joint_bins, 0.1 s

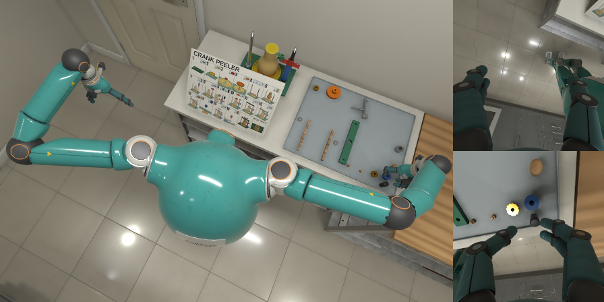R joints 91 128 -115 77 -63 69 -107, 158 -742 94, 1 1 -100, -42 -91 -2, 37, tips 0 -27 145, 12 27 147, -12 27 146. L joints 104 127 -70 127 -60 104 -63, 232 430 278, 0 0 -100, 0 -100 0, 126, tips 0 75 145, 12 -74 147, -12 -74 147. Torso joints 477. Base. Camera -161 -84 1131, 30 5 -95, 17 -99 0

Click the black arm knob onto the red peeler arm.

128 128 127 126 129 127 127 75 128 128 128 128 128 128 128 128 128 128 128 128 128 128 128 128 255 128 128 128 128 128 128 128 128 128 128 128 128 128
